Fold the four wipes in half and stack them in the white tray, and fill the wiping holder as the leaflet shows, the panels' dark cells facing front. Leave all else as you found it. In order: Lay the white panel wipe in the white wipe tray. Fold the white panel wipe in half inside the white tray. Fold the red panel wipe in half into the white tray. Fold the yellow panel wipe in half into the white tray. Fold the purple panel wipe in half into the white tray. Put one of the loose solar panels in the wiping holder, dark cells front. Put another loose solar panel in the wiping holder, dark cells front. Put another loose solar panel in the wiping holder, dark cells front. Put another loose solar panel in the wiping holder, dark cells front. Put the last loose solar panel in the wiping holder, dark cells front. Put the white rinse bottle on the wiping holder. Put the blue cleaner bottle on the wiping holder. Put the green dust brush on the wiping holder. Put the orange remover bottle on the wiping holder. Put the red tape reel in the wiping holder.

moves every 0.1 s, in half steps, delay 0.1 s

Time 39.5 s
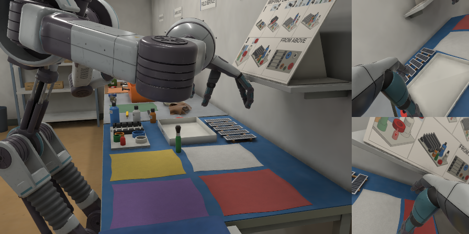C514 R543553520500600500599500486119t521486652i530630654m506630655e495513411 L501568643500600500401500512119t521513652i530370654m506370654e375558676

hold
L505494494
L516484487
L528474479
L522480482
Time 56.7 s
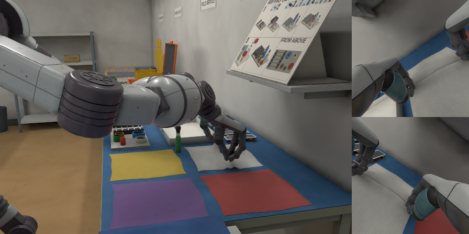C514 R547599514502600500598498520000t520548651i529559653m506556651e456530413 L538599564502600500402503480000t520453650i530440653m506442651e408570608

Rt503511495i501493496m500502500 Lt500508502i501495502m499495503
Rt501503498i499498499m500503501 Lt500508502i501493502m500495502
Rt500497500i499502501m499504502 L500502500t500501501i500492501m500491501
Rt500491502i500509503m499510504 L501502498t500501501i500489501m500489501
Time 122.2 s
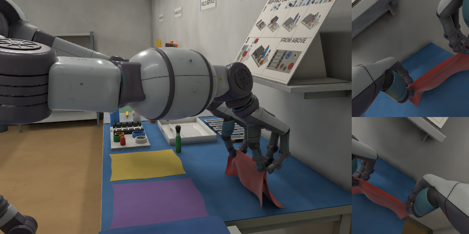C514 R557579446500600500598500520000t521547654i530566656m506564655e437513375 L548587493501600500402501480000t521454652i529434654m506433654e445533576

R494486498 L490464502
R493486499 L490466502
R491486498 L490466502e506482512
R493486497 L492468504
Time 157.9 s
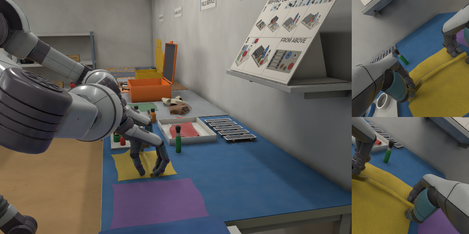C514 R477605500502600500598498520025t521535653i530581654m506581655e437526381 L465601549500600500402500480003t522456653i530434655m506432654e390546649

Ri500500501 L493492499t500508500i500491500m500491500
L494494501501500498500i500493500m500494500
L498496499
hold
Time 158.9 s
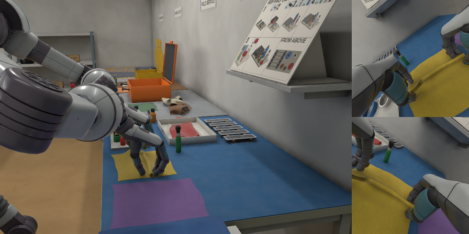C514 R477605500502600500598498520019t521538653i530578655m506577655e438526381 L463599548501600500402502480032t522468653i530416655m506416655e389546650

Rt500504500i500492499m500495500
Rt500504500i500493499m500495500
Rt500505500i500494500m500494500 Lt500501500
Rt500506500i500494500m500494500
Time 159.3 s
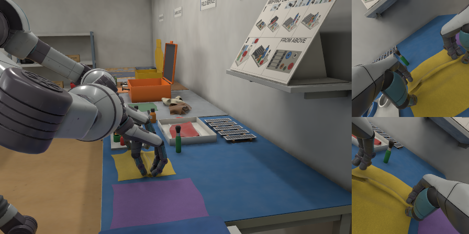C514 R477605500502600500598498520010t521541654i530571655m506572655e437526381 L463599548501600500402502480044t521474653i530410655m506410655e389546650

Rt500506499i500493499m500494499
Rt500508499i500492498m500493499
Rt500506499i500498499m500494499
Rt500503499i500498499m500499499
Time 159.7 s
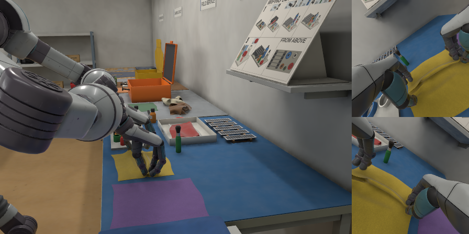C514 R477605500502600500598498520001t521544654i530565655m506566655e437526381 L463599548501600500402502480045t521474653i530410655m506409655e389546650

Rt501508498i500495499m500498499
Rt501511497i500492498m500497498
Rt501512497
Rm500496498
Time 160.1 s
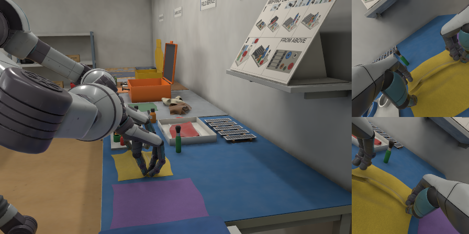C514 R477605500502600500598498520000t521545654i530564655m506565655e437526381 L463599548501600500402502480045t521474653i530410655m506409655e389546650

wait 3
Rm501497499
hold
hold
L502504501
L502510501
L503516500
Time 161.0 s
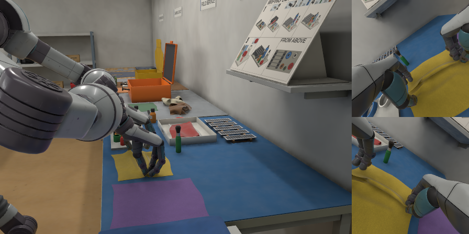C514 R477605500502600500598498520000t521546654i530564655m506564655e437526381 L463600548501600500402502480045t521474653i530410655m506409655e389547650

L504518498
L503518500
L503516500
L503512500
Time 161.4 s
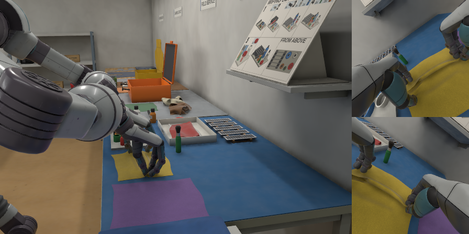C514 R477605500502600500598498520000t521546654i530564655m506564655e437526381 L464603548501600500402501480045t521474653i530410655m506409655e389548649

L500510500
L500508500e500496503
Le503496503
L500504500
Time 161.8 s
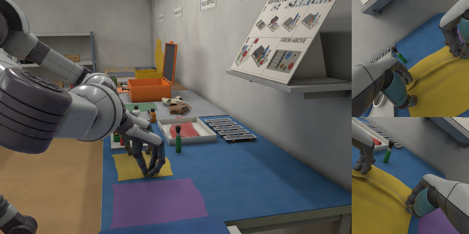C514 R477605500502600500598498520000t521546654i530564655m506564655e437526381 L464605548501600500402501480045t522475653i530409655m506409655e388548649

Rt501511497
Ri499493497
Lt499500500
Lt499498500i500503500m500502500
Lt500495500i500506500m500505500
Lm500505500
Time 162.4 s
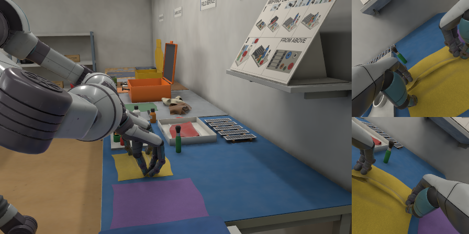C514 R477605500502600500598498520000t521546654i530564655m506564655e437526381 L464605548501600500402501480044t522475653i530411655m506410655e389548649

L502504501t500494500i500506500m500505500
Li500506500m500505500
Lt500499500i500507500m500506500
Li500507500m500506500
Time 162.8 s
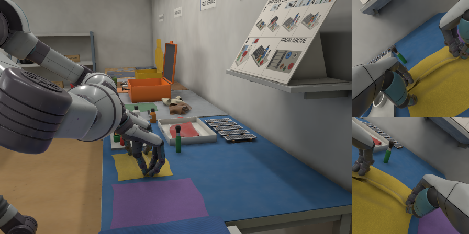C514 R477605500502600500598498520000t521546654i530564655m506564655e438526381 L464605548501600500402501480036t522473654i530418655m506417655e389548649

Lt500499499i500507499m500506499
Li500508499m500506499
Li500504499m500505500
Lm500504500
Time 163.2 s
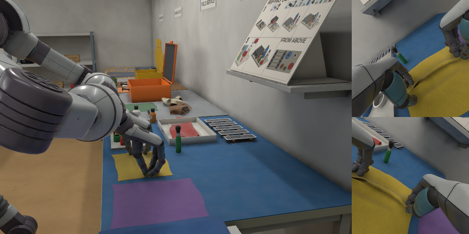C514 R477605500502600500598498520000t521546654i530564655m506564655e438526381 L464605548502600500402502480029t522473653i530423655m506424654e389548649

Lm500504500
Lm500505500
Lm500505500
Lm500505500
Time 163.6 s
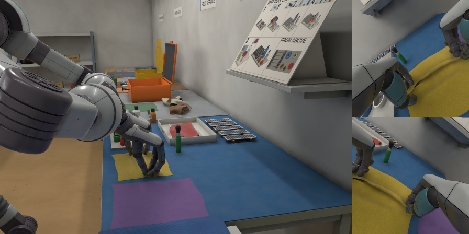C514 R477605500502600500598498520000t521546654i530564655m506564655e438526381 L464605548502600500402502480026t522473653i530424655m506430655e389548649

Lm500505500
Li500501500m500506500
Lt500497500i500501500m500501499
Lt500493499i500503499m500502498
Lt500489499i500506498m501503498
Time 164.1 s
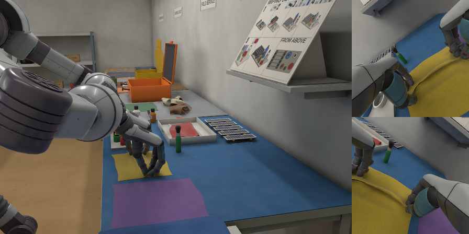C514 R477605500502600500598498520000t521546654i530564655m506564655e438526381 L464605548502600500402502480022t522471653i530425655m505433654e389548649

hold
Lt500491498i500504499m500503499
Lt500493499i500503500
Lm500503499
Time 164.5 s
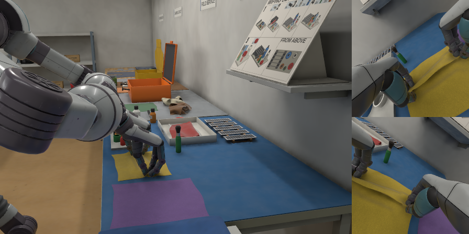C514 R477605500502600500598498520000t521546654i530564655m506564655e438526381 L464605548501600500402501480012t522465652i530431653m506436654e389548649

Lt500494499
Lt500493499i500503500m500504500
hold
Lt500492499i500504499m500505499
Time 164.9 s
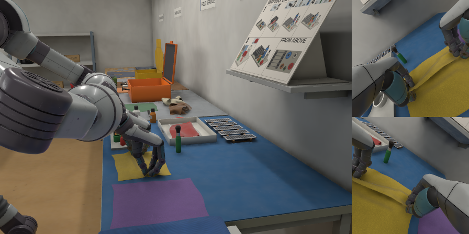C514 R477605500502600500598498520000t521546654i530564655m506564655e438526381 L464605548501600500402502480007t522462653i530433654m505437655e389548649

Lt500493499i500504499m501505499
hold
Lt499495499i499504500
Lt499494499i499504499m500504498
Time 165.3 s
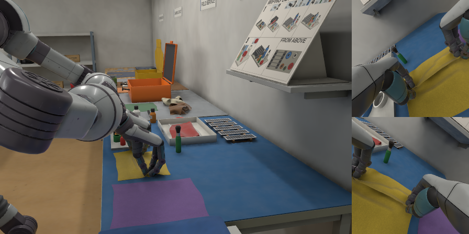C514 R477605500502600500598498520000t521546654i530564655m506564655e438526381 L464605548502600501402502480003t523459653i530434654m506439655e389548649

hold
Li500504498
Lt499494499i500504499
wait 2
Lt500494498i500505498
hold
R500502500 L500502500
R500500500 L500500500
R500496500 L500494500i500505499
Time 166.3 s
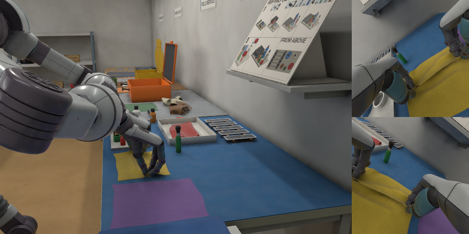C514 R477605500502600500598498520000t521546654i530564655m506564655e438526381 L464605548502600500402502480000t523458653i530436654m506439654e389548649

R500490500 L500490500
R502486501 L500486500
R503486500 L503486500t499493498
R501484498 L503482500
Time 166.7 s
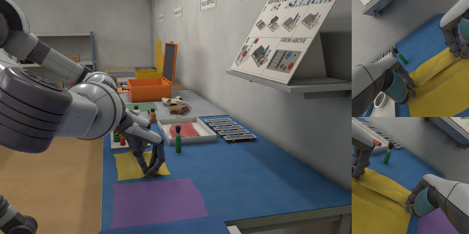C514 R477603500502600500598498520000t522547654i530564655m506562654e438526381 L464603548501600500402502480000t523459653i530437654m506440654e389548649

R500478500500500503500 L504478501
R500472500e507480498 L503472503500500503500
R500466500e508478499 L506468502
R500464500t501510497e506480499 L506464502
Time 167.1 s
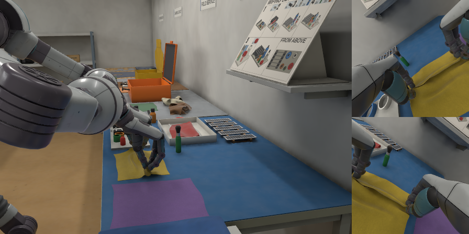C514 R477597500501600501598499520000t521547654i530564655m506562654e439522380 L465598549501600500402501480000t523459653i530437654m506440654e391545650

R502462501 L506460502
R502462501 L504460501
R500462500499500502500 L504464501e513480503
R500466500 L507468501
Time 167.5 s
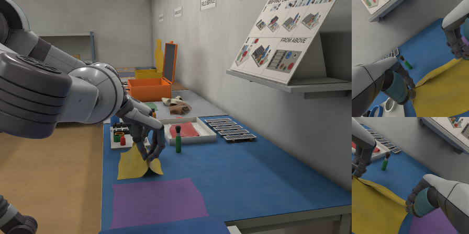C514 R477590500501600501598499520000t521548654i530564655m506562654e439519380 L466590549501600500402501480000t523459653i530437654m506440654e392543650

R502474501 L506474502
R500488500 L500488500
hold
R500498500 L500498500
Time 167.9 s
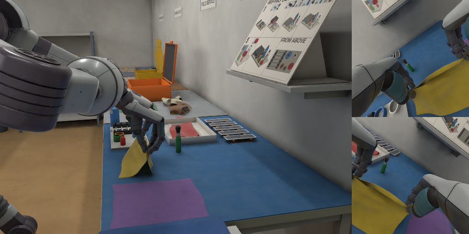C514 R477585500500600500598500520000t521548654i530564655m506562654e440517380 L467585549500600500402500480000t523459653i530437654m506440654e394540650

hold
hold
hold
hold
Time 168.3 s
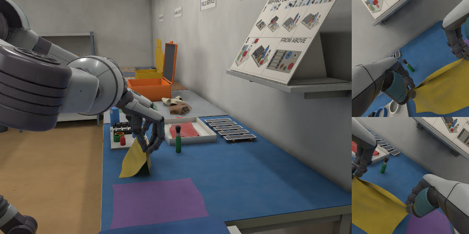C514 R477585500500600500598500520000t521548654i530564655m506562654e440517380 L467585549500600500402500480000t523459653i530437654m506440654e394540650

hold
hold
hold
hold
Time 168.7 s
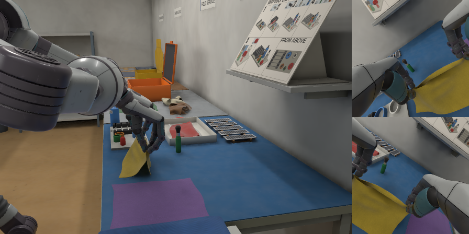C514 R477585500500600500598500520000t521548654i530564655m506562654e440517380 L467585549500600500402500480000t523459653i530437654m506440654e394540650

hold
hold
hold
hold
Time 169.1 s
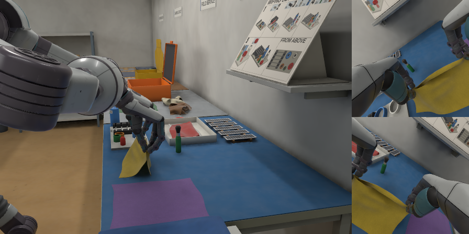C514 R477585500500600500598500520000t521548654i530564655m506562654e440517380 L467585549500600500402500480000t523459653i530437654m506440654e394540650

hold
hold
hold
hold
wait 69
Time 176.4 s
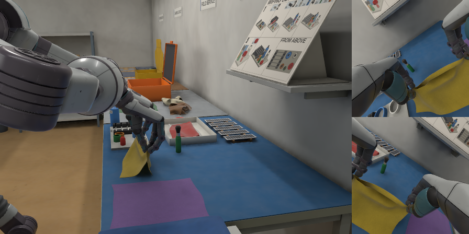C514 R477585500500600500598500520000t519548653i530563655m506563654e440517380 L467585549500600500402500480000t523459653i530437654m506440654e394540650

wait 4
R500492500 L503492500
R503484500 L503482500
R504472501 L503472500
R503464500 L502466501
R503460500e507476498 L504462501
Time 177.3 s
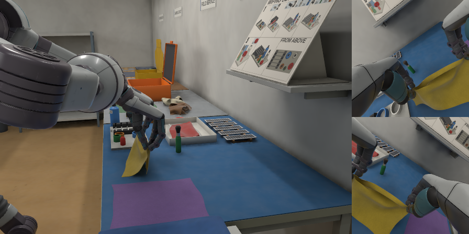C514 R477581500500600500598500520000t519548653i530563655m506563654e440516380 L467581549500600500402501480000t523459653i530437654m506440654e395539650

R503462503e509476502 L505460504e512478504
R506462512e514480509 L504462511
R506460521 L506460521
R508462535 L508464535
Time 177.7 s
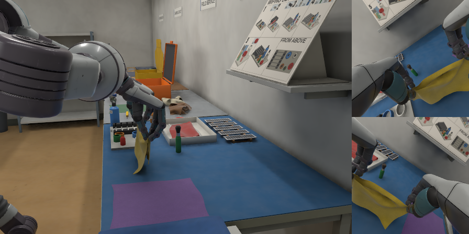C514 R478573501500600500598500520000t519548653i530563655m506563654e442511380 L468573550501600500402501480000t523459653i530437654m506440654e397535651

R508462548 L509460546
R508462550 L508462550
R508462550 L508462550
R507462549e537482550 L507462549
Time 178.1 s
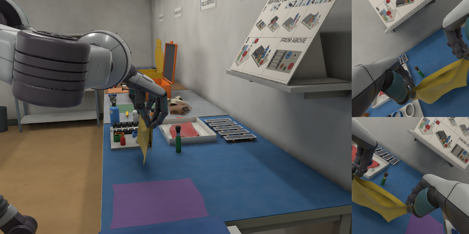C514 R480564511500600500598500520000t519548653i530563655m506563654e450509391 L470564560500600500402500480000t523459653i530437654m506440654e392528658

R508462550e535480552 L508462550e469462532
R508466553e534486553 L508468553e464462532
R507476558e533492558 L507476558
R507486562e532498565 L507486562499500502500
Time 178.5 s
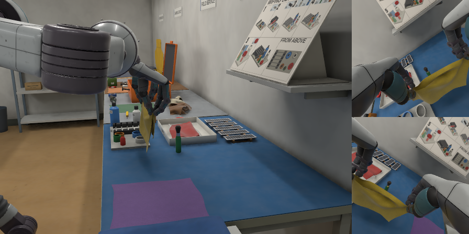C514 R482556522500600500598500519000t519548653i530563655m506563654e458506402 L472557571500600500402500480000t523459653i530437654m506440654e384520665

R506492566e531500566 L507492565
R507492568e529500570 L507492568
R507494568e527500568 L506494569
R506494566e523500567 L506494569
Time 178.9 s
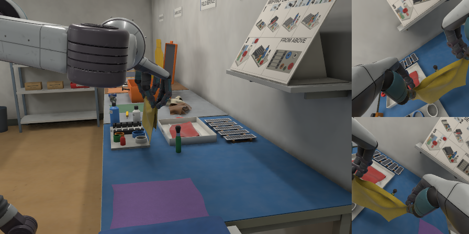C514 R483554536500600500598500520000t519548653i530563655m506563654e464506417 L473555585500600500402500480000t523459653i530437654m506440654e374515671

R506494566e520500568 L507494568
R506494566e518500566 L507492568
R506496566e517500568 L506496566
R507494568e514498568 L506494566
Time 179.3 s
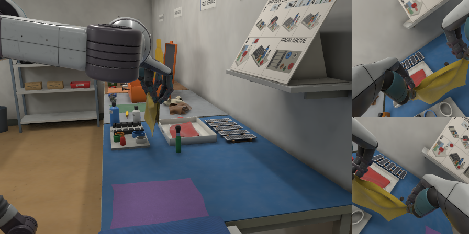C514 R484553548500600500598500520000t519548653i530563655m506563654e467506428 L474554597499600500402499480000t523459653i530437654m506440654e366511674

R507494568e511496566 L508494566
R511498563 L512498564
R517502558 L519500559
R528506554 L527504555
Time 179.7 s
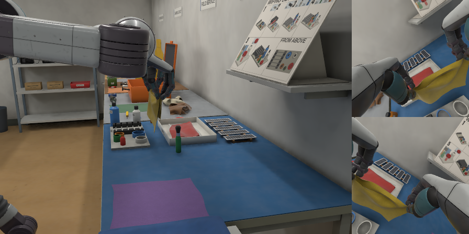C514 R486552564500600500598501520000t519548653i530563655m506563654e470505445 L476553613499600500402499480000t523459653i530437654m506440654e357506677

R535508549 L534508550
R536508547e503498544 L536512547
R535508549e502496545 L536510547
R535508549e500500544 L535508549
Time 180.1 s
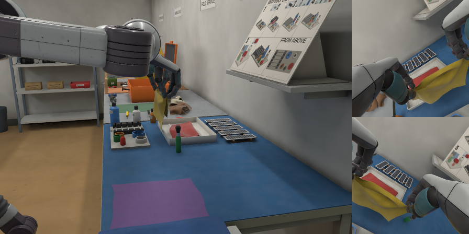C514 R493554573499600500598501520000t519548653i530563655m506563654e470506453 L483554623499600500402499480000t523459653i530437654m506440654e357507677

R535508549e499502546 L535508549
R536510547e498502544 L535510549
R536508547e496500546 L536510547
R538508541e496500540 L540510540
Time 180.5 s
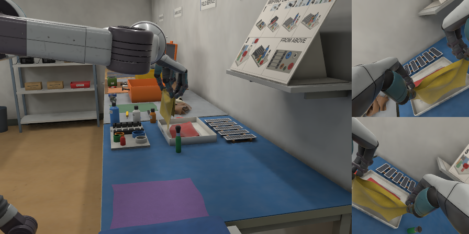C514 R500556584499600499598501519000t519548653i530563655m506563654e470506463 L490556633499600500402499480000t523459653i530437654m506440654e359508676

R542512531 L542512531
R546512519 L544512522
R547514512 L547512512
R549514509 L549514509
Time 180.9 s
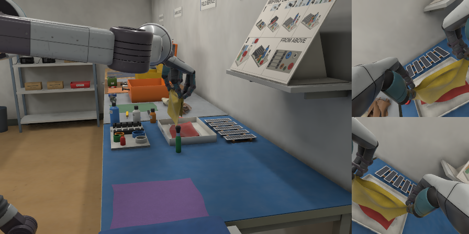C514 R510559591499600499598501520000t519548653i530563655m506563654e469507472 L500559640499600500402499480000t523459653i530437654m506440654e367511674

R549514509e499500514 L549514509
R548514511 L548514511e537508486
R548514511 L548514511
R548514508 L548512511
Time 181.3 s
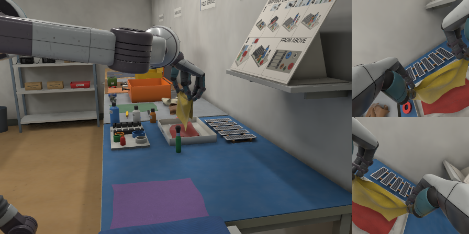C514 R520562594499600500598501520000t519548653i530563655m506563654e469507476 L510562642499600500402499480000t523459653i530437654m506440654e376513670

R546514507 L546514509
R538510507 L539510506
R529506505 L527508504
R513504503 L513504503
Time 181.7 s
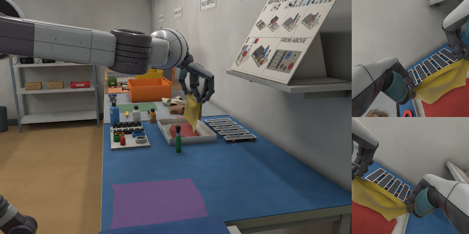C514 R529564595499600500598501520000t519548653i530563655m506563654e468508480 L520564644499600500402499480000t523459653i530437654m506440654e383516667

R503500500
R498498499500500497500 L499500502500500497500
R500498500
L500500500
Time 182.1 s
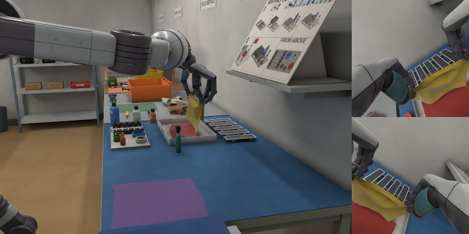C514 R530564595500600500598500520000t519548653i530563655m506563654e468508480 L520565644500600500402500480000t523459653i530437654m506440654e382516667

hold
hold
hold
hold
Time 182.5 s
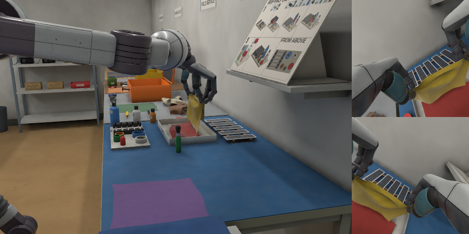C514 R531565595500600500598500520000t519548653i530563655m506563655e468508480 L521565644500600500402500480000t523459653i530437654m506440654e382516667

hold
hold
hold
hold
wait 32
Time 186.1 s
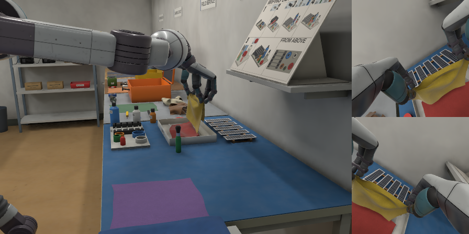C514 R530564595500600500598500520000t519548653i530563654m506564655e468508480 L521565644500600500402500480000t523459653i530437654m506440654e382516667

hold
hold
hold
hold
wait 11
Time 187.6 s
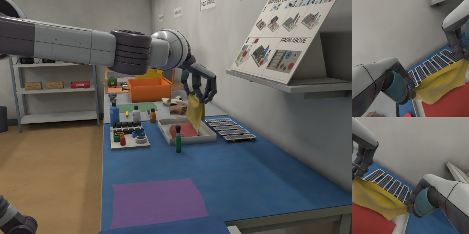C514 R530564595500600500598500520000t519548653i530563654m506564655e468508480 L521565644500600500402500480000t523459653i530437654m506440654e382516667

hold
hold
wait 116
R504502501 L504506501
R512504502 L510512503
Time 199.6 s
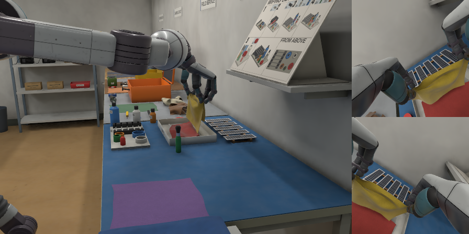C514 R531565595500600500598500520000t518548653i530563654m506564655e468508480 L521565644500600500402500480000t523459653i530437654m506440654e383516667

R519506505 L517520504
R523508506 L525526505
R525508505e498496512 L526528506
R524508502e498496512 L525528505
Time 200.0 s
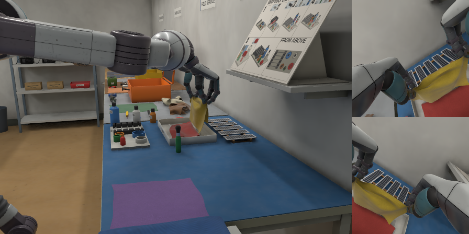C514 R535566596500600500598500520000t518548653i530563654m506564655e467508483 L525570645500600499402500480000t523459653i530437654m506440654e387519664

R516508503e498500509 L516524503
R506510502 L504520501
R493514499 L491520498
R483512496 L483516496e485498509
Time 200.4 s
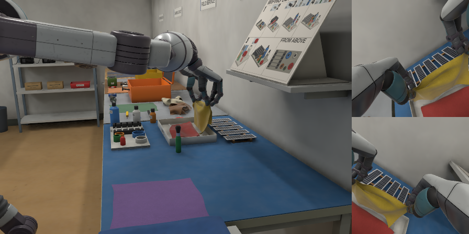C514 R537568597500600500598500520000t518548653i530563654m506564655e467509484 L527575646500600500402500480000t523459653i530437654m506440654e388521663

R478514495 L478516495
R478514495 L477514497
R478514495 L478514495
R478514495 L478514495
